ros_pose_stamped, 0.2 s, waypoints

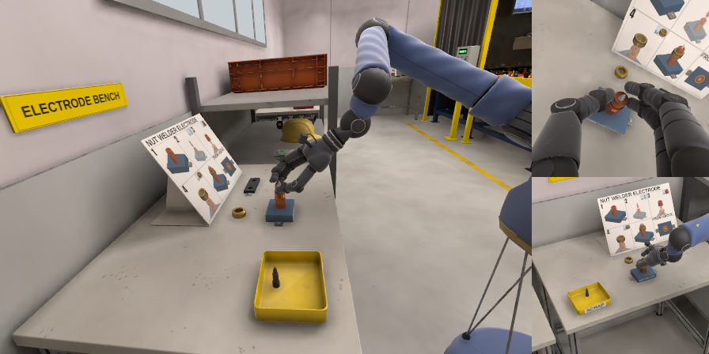R 838 -114 103, 78 -2 -62, 20 -94 28, 16, tips 0 -20 176, 15 16 176, -15 21 178. Base. Camera 813 608 425, 8 -92 -38, -100 -6 -8
pose: {position: {x: 0.8381, y: -0.1143, z: 0.1033}, orientation: {x: 0.888, y: 0.153, z: 0.425, w: 0.087}}
gripper: {position: 0.0160}
thumb: {thumb_x: 0.0000, thumb_y: -0.0202, thumb_z: 0.1756}
index: {index_x: 0.0152, index_y: 0.0157, index_z: 0.1759}
middle: {middle_x: -0.0152, middle_y: 0.0208, middle_z: 0.1776}
base: {forward: 0.0000, left: 0.0000, turn_left: 0.000}

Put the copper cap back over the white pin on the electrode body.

pose: {position: {x: 0.8384, y: -0.1145, z: 0.1026}, orientation: {x: 0.891, y: 0.141, z: 0.424, w: 0.081}}
gripper: {position: 0.0012}
thumb: {thumb_x: 0.0000, thumb_y: -0.0182, thumb_z: 0.1746}
index: {index_x: 0.0152, index_y: 0.0155, index_z: 0.1758}
middle: {middle_x: -0.0152, middle_y: 0.0178, middle_z: 0.1766}
